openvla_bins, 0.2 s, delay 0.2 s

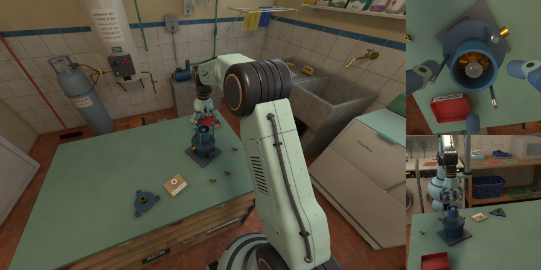R 3 -65 774, 1 70 71, -94 -24 25, 85, tips 0 -51 147, 44 25 146, -44 25 146. Base. Camera 1573, 0 -70 -71

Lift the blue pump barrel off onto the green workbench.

128 141 141 128 128 128 154 128 128 128 128 128 128 128 128 128 128 128 128
